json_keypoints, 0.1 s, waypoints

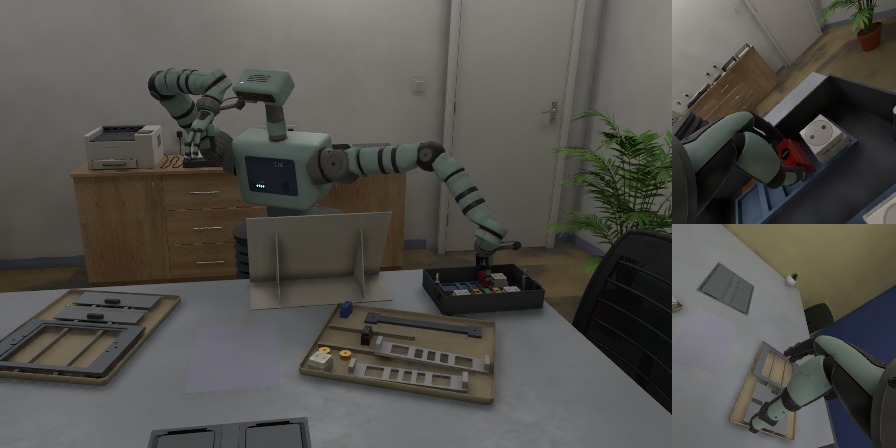R 486 4 449, 0 0 -100, 100 0 0, 81, tips 13 -10 103, 18 89 104, 3 90 105. L 87 718 51, -6 9 -99, 87 49 0, 24, tips 14 -14 104, 12 -65 105, 6 -38 52. Base. Camera 1738 913 742, -88 -37 -31, -38 92 0
{"right": {"points": [486.1, 3.1, 568.5, 435.9, 3.8, 448.5, 536.5, 3.6, 448.6], "thumb": [12.6, -10.4, 103.3], "index": [17.8, 89.0, 104.3], "middle": [3.4, 89.6, 105.3]}, "left": {"points": [93.7, 706.7, 169.9, 106.0, 729.0, 50.5, 67.4, 707.2, 50.7], "thumb": [14.1, -14.5, 104.4], "index": [12.5, -64.9, 105.2], "middle": [5.5, -37.9, 52.2]}, "base": [0.0, 0.0, 0.000]}

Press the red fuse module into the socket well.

{"right": {"points": [486.4, 4.0, 569.1, 436.0, 4.0, 449.2, 536.6, 3.8, 449.1]}, "left": {"points": [96.8, 700.4, 165.2, 100.0, 723.2, 46.6, 75.0, 709.3, 46.7], "thumb": [16.7, -53.4, 88.5], "index": [18.2, -26.2, 89.4], "middle": [5.5, -37.0, 53.0]}, "base": [0.0, -0.1, 0.000]}
